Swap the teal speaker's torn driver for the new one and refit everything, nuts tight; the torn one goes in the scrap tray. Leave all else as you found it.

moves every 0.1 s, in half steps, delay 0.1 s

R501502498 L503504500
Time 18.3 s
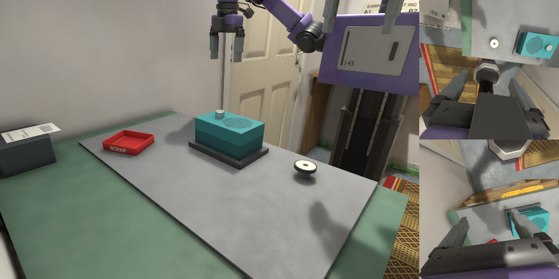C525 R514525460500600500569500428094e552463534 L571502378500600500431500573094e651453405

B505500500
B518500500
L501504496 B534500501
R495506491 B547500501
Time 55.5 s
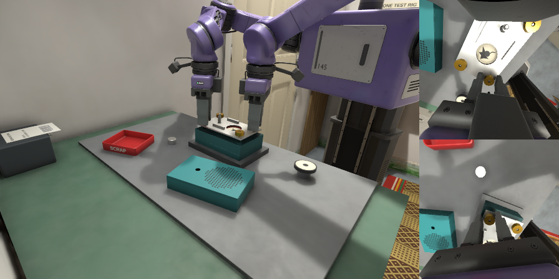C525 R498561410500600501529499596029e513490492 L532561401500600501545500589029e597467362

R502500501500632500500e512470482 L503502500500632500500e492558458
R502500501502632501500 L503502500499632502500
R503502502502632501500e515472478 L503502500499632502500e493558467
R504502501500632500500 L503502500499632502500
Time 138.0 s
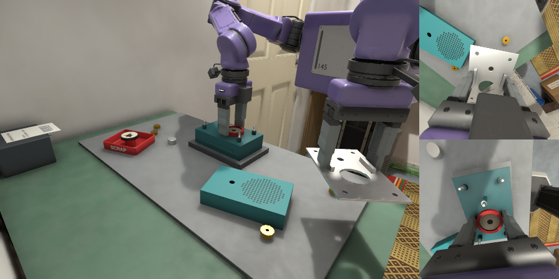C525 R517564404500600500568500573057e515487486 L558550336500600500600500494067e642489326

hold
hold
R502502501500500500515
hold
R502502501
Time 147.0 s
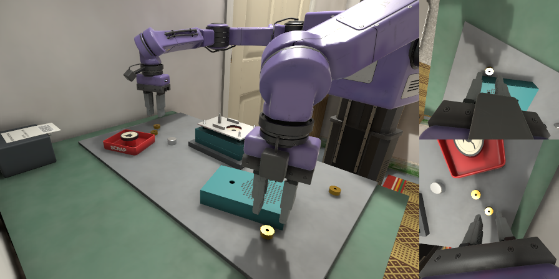C525 R457568443500600500408500539031e510508510 L527567326500600500412500547031e603477345

R503554500500506500500 L502552501501478498500
R503550500 L501554498
R502538501 L503544500
R504522501 L504530501e490530497
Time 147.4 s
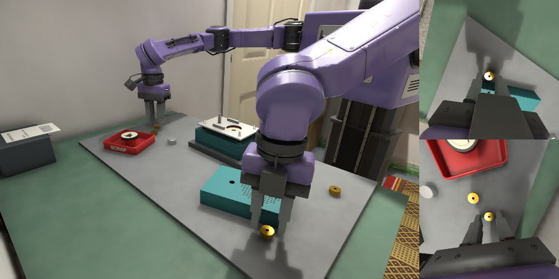C525 R457576443500600500409500542031e510510509 L526575326500600500407500537031e600481346

R504510501 L504514501
hold
R502502501
R502502501
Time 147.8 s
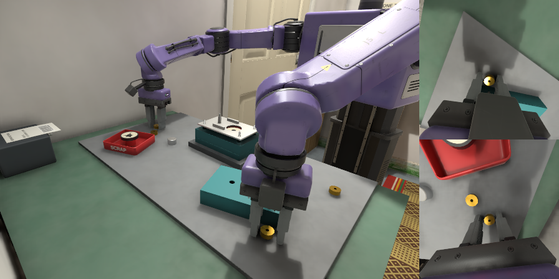C525 R458579443500600500409500542031e511512509 L527579326500600500407500537031e600483345

R502502501500500500482 L503502502500500500482
R504500501
hold
hold
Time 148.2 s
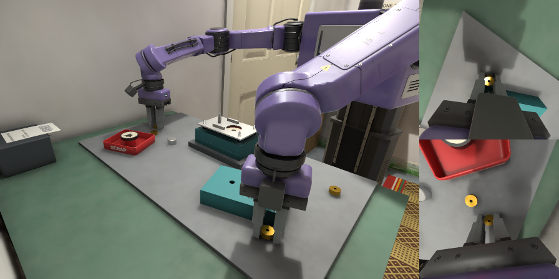C525 R458579443500600500409500541021e511512509 L527579327500600500407500537022e600483345

R502494501 L503482500
R502482501 L503452500
R513468493499494502500 L503426518499496502500
R532456479499484502500 L509422553500490500500
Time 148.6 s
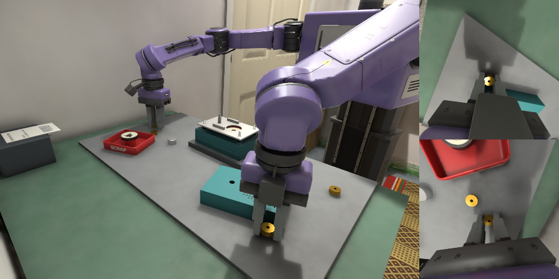C525 R457578442500600500409500541021e510511509 L526576326500600500407500537022e600482346

R556448463500472500500e499488489 L511430588500484500500e508444529
R574444446500464500500e498486480 L513446612500480500500e501446537
R587444436500458500500e497488475 L511458624500480500500
R592446430500456500500 L511466627501478498500
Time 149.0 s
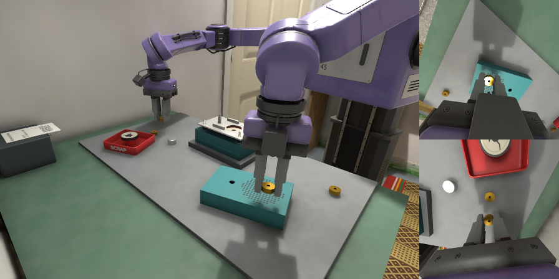C525 R465569437500600500404500528021e510508509 L528563339500600500404500529022e604470350

R592450430501456498500 L512470630501478498500
R595452430501456498500 L513474631501478498500
R591454432500456500500 L513476631502480501500e490468561
R587456436500458500500 L512476630502480501500e490474561
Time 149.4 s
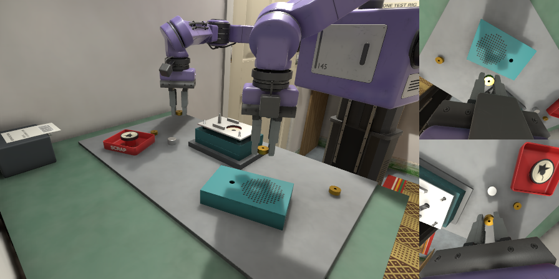C525 R481559424500600500400500500021e510504504 L529557363500600500401500515022e603459361

R575462445500466500500 L512478630502480501500e487478564
R561470456500472500500 L510480628500480500500e485480567
R542480470500480500500 L510484616500482500500
R528488481498488499500 L509488594500484500500
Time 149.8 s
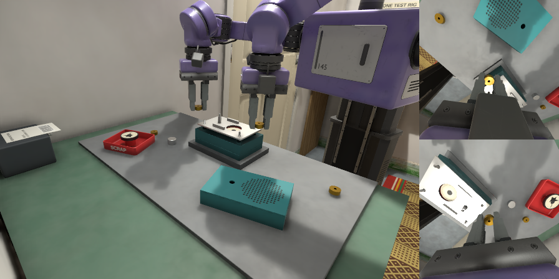C525 R495552413499600500403499477021e511500497 L531552386500600500400500502022e603453374

R516494490 L507492565503488500500
R509498495500498500500 L506494541
L505496519
L504500508500498500500
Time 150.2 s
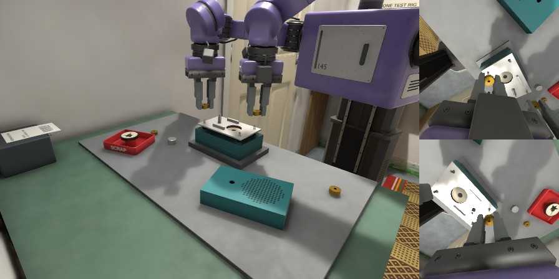C525 R499550411500600500404500472021e511499495 L532550400500600500400500494022e602451382

hold
R502500501 L502500501
L502500501
hold
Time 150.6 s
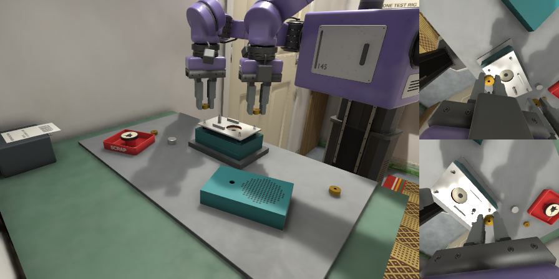C525 R499550410500600500404500472021e511499494 L532550401500600500400500493022e602450383

hold
hold
R503520500 L504520501
R502538497 L504540501
R502550497 L504552501
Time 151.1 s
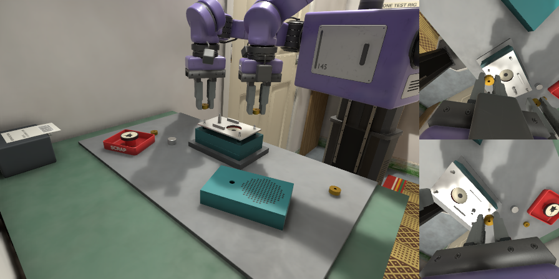C525 R499551410500600500404500472021e511499494 L532551401500600500400500493022e602451383

R502544497e499534492 L503546500
R503534500e499530494 L503534500
R504522501e499522494 L503522500
Re499510494 L503512500e489514494
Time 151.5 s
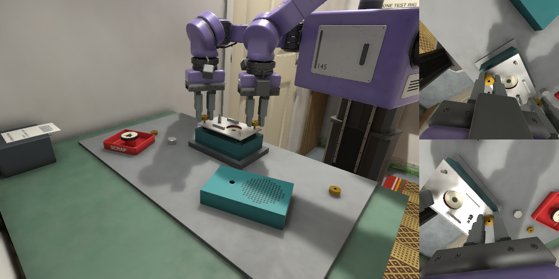C525 R499559410500600500404500472021e511504494 L532559401501600500400501493022e598453384

R503506500498508499500 L503508500499508502500e493514489
R503502500498546499500 L503506500499548502500e494522469
R503502500500590500500 L503506500500592500500
R503502500500620500500 L503506500500622500500
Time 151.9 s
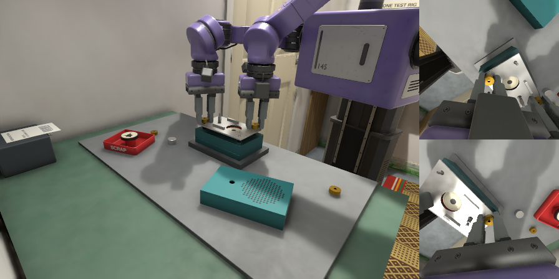C525 R499560410500600500401500487021e511503494 L532560401500600499400500510021e598455380

R503502500500630500500e503470490 L503506500501632498500e489540430
R503502500500632500500 L502506501501634498500
R503502500500632500500e504474488 L502506501501634498500e488552429
R503502500500634500500 L502506501500634500500
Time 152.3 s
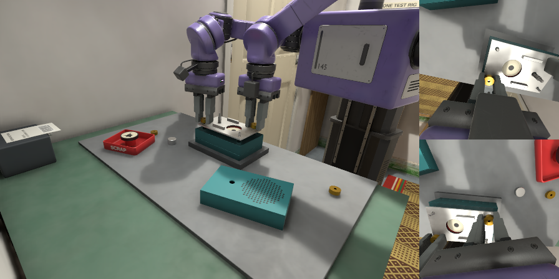C525 R498560410500600500416500555021e511498494 L532560401500600499431500572021e597459372

R504502498500634500500e507472485 L502506501500634500500
R504502498498634499500 L502504501501634498500
R504502498498632499500 L502504501501634498500e490562448
R504502498498632499500 L502504501501634498500
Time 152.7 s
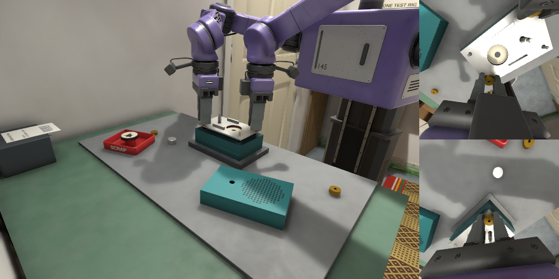C525 R498560410499600500485500599021e512492493 L532560401500600499507501600021e596467362

R504502498498632499500e509472482 L503504502502634501500e492564455
R504502498498632499500 L503504502502634501500
R504502498498634499500e512474479 L503504502503634500500e492562465
R504502498500634500500 L503504502501634498500
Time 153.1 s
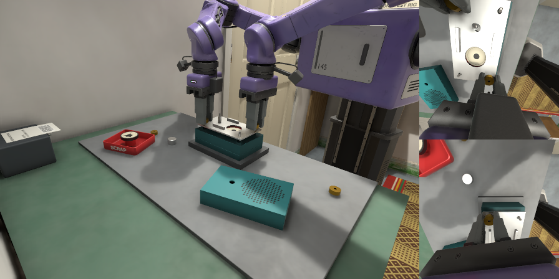C525 R498560410500600500563500578021e514485491 L532560401500600499579501562021e596476354

R504502498500634500500e516472474 L503504502501634498500e492562475
R502502497500632500500 L503504502500636500500
R502502497498632499500 L503504502500636500500e493562479
R502502497498632499500 L503504502501634498500
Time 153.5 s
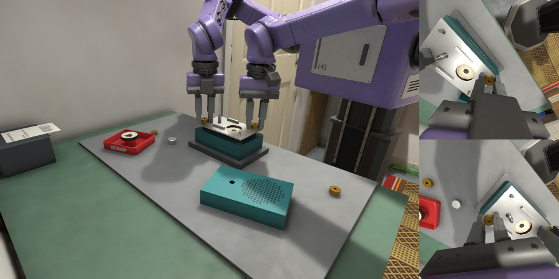C525 R499560410500600500600500494021e518476488 L532560401499600499596500473021e595487348

R502502497500626500500e521474471 L503504502501626498500
R502502497500586500500 L503504502501588498500
R502502497499542502500 L503504502500544500500
hold
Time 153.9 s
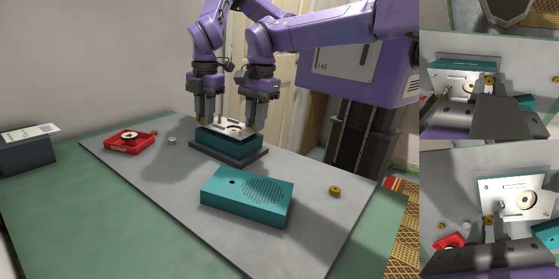C525 R499560410500600500576500435021e521472485 L532560401499600500560500420021e595493346

hold
hold
R502502497500498500510 L503506502501500498510
R502502497500490500508 L503504502501492498508
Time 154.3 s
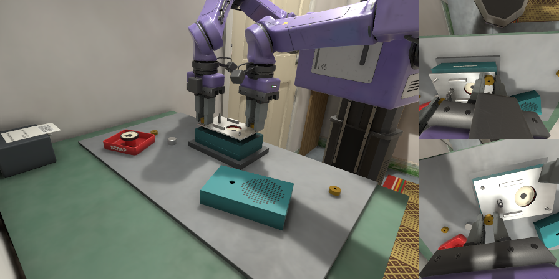C525 R499560410500600500573500431021e522471485 L532560401499600500556500417021e595493346

R503502500500450500500 L503504500500452500500e496496505
R502500501500408500500 L503500500500408500500
R503500502500378500500e473546514 L504500501500380500500
R502500501500370500500 L502500501500370500500
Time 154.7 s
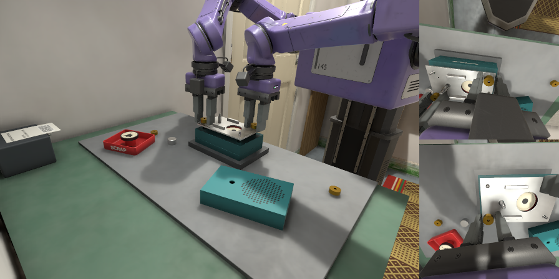C525 R499561410500600500588500453029e520473486 L532561401500600500575500434029e595491347

R502502501499368502500 L502500501500368500500e498456522
R502502501499368502500 L501500498500366500500e498460522
R502502501500368500500 L503500500500368500500
R503500500500368500500e482548506 L503500500500368500500e499460527
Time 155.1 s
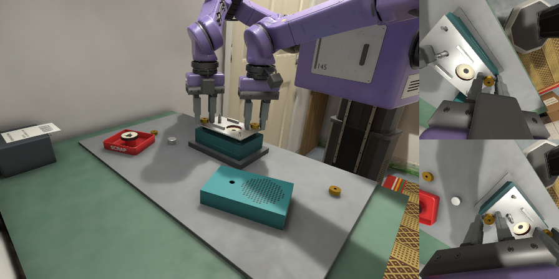C525 R499561410500600500595500533029e516481490 L532561401500600500599500511029e596482350

R503500500500368500500 L503500500500368500500
R503502502499368502500 L503500500500368500500e499460533
R503502502499366502500 L503500500500368500500
R504502501499366502500e489544501 L503500500500368500500e497462539
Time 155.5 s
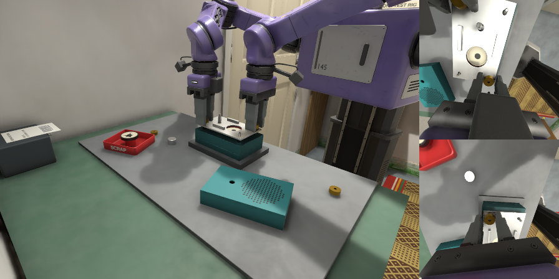C525 R498560410500600500539500592029e513488492 L532561401500600500559500581029e596473356

R503500500500368500500 L503500500500368500500
R503500500500368500500e491544498 L502500501500368500500e497464546
R502500501500368500500 L502500501500368500500
R502502501499368502500e494544498 L502500501500368500500e499468553
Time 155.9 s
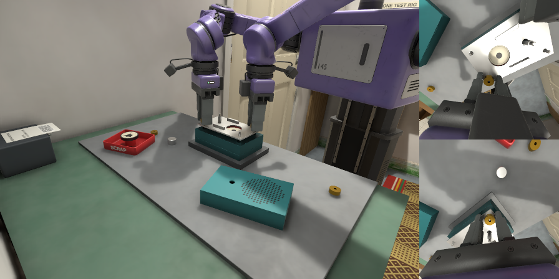C525 R499560410500600500458500591029e512494493 L532561401500600500479500598029e596465364

R502502501499368502500 L503500500500368500500
R504502501499368502500e497542495 L503500500499368502500e499474556
R503500500500368500500 L503500500499368502500
R503500500500376500500 L503500500500376500500
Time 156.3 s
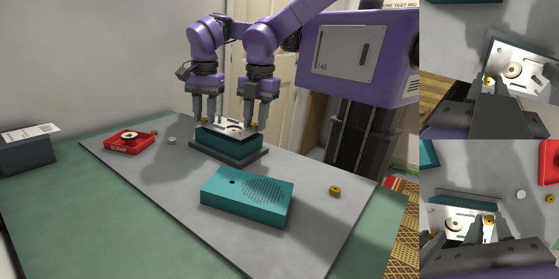C525 R498560410500600500405500530029e511501494 L532561401500600500414500550029e597458375

R503500500500414500500e499528494 L503500500502414501500
R504502501499458502500
R503502500
R503502500500498500484 L503502500500500500484
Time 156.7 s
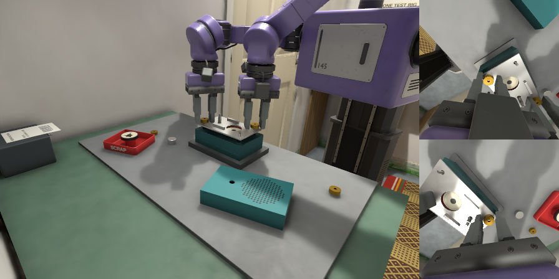C525 R499560410500600500404500472029e510506494 L532560401500600500400500494029e598453384

hold
hold
hold
R502500501500508500500 L503500500500508500500
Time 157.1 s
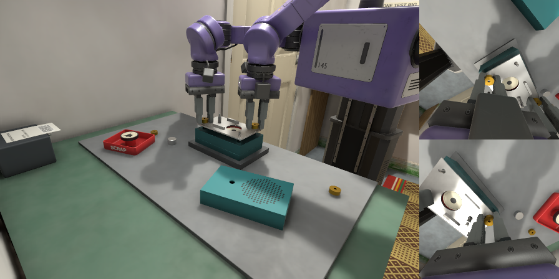C525 R499560410500600500404500471021e510506494 L532560401500600500400500494021e597454384

R502500501500548500500 L503502500500546500490e494522469
R502500501500592500490 L503502500500590500500
R502500501500622500500 L503502500500622500500e491538434
R503500500500630500500 L503502500500632500500
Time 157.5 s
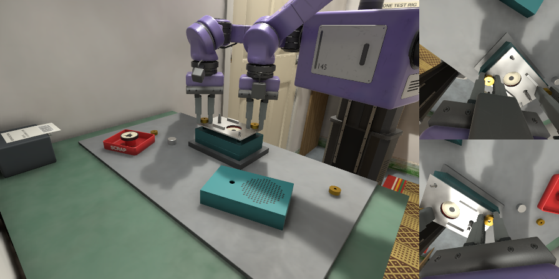C525 R498561410500600499400500506021e510504494 L532561401500600500404500528021e598455380

R504500501501632498500 L503502500500632500500e489546430
R504500501501632498500 L502502501500632500500
R504500501501632498500e506472487 L502502501500632500500e489554437
R504500501500634500500 L502502501500632500500
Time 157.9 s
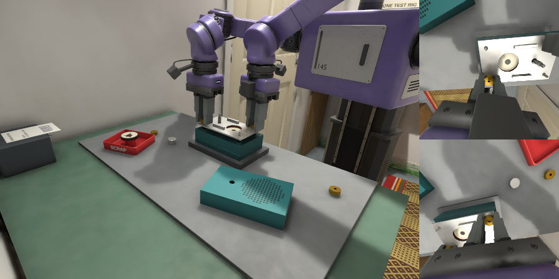C525 R498561410500600500437500578021e511497494 L532561401500600500457500590021e597461368

R506500499500634500500e507474485 L502502501500632500500e490556446
R506500499500634500500 L503502502500632500500
R506500499498632499500 L503502502500632500500e491558457
R506500499498632499500 L503502502500632500500
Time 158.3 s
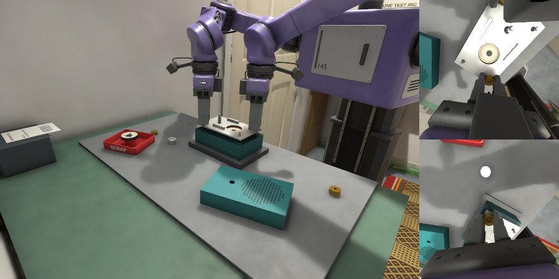C525 R498561410499600500517500599021e512491493 L532561401500600500538500593021e596470358

R507500498498632499500e511472480 L503502502500634500500e492562465
R505500497498632499500 L503502502500634500500
R505500497498632499500 L503502502500632500500e491560473
R504500498500632500500e514472476 L503502502500632500500
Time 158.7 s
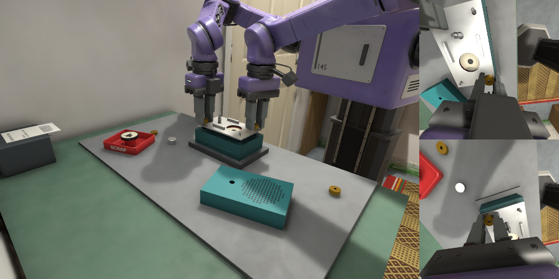C525 R498561410500600500589500545021e516482490 L532561401500600499597501524021e596481351

R504500498500634500500 L503502502501632498500
R502500497500634500500 L503502502501634498500e493558484
R502500497498634499500 L503502502501634498500
R502500497500624500500 L503502502500626500500e493554489
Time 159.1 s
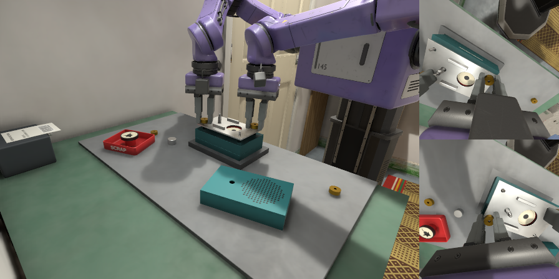C525 R499561410500600500593500464021e519475487 L532561401499600500583500444021e595490347

R502500497500586500500 L503502502500586500500
R501500496500542500500 L503502502500542500500
hold
hold
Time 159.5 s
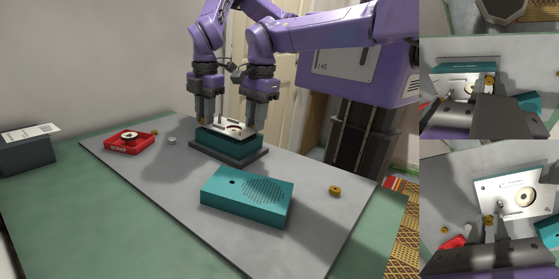C525 R499561410500600501573500431021e522471484 L532561401499600500555500417021e595494346

hold
R500500497499498502510 L503502502501498498510
R500500497499490502508 L503502502501490498508
R501500498499450502500e483528505 L503502502500452500500
R504502501500408500500 L503500500500408500500
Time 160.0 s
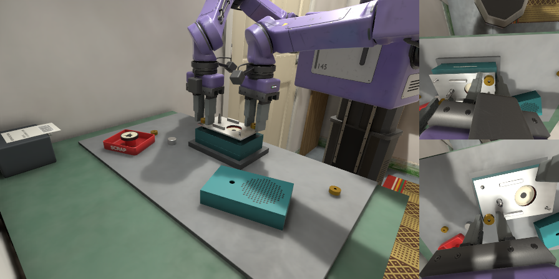C525 R498560410500600500574500432029e522471484 L532561401500600500557500418029e595494346

R503502502500378500500 L503500500500378500500e498460516
R503500502500368500500 L502500501500368500500e495462519
R502500501500368500500 L502500501500368500500
R503502500500368500500e478548511 L503500500500368500500
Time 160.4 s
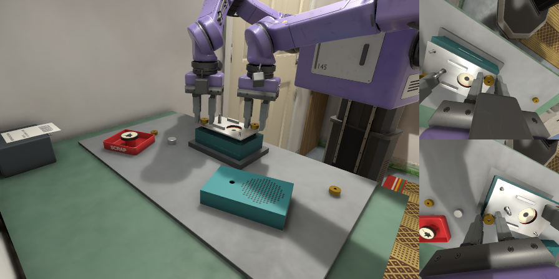C525 R499560410500600500600500492029e518477488 L532561401500600500595500469029e595487348

R503502500500368500500 L503500500500368500500e498458524
R504502501499368502500 L504500501500368500500
R502500501499368502500 L503500500500368500500e499460530
R502500501499368502500 L503500500500368500500
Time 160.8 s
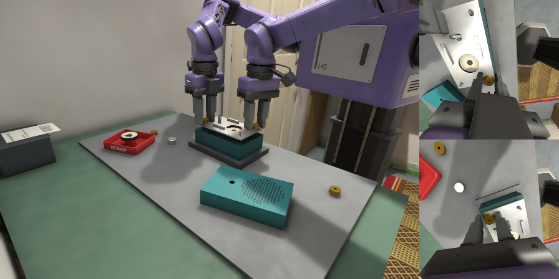C525 R499561410500600500573500568029e514485491 L532561401500600500587500550029e596478352

R502500501500366500500e489546501 L503502500502368501500e497460536
R504502501500366500500 L502500501502368501500
R502502501500368500500e490546500 L503500500500368500500e498464542
R503502500499368502500 L503500500500368500500
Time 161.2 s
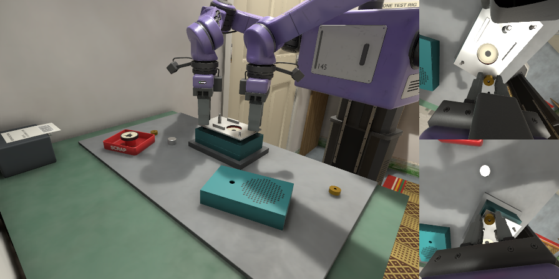C525 R498560410501600500498500600029e512492493 L532561401500600500521500598029e596469359

R502502501499368502500 L503502500500368500500
R504500501499368502500e495540496 L502500501502368501500e497468552
R503500502500368500500 L502500501500368500500
R504500501500368500500 L503500500500368500500
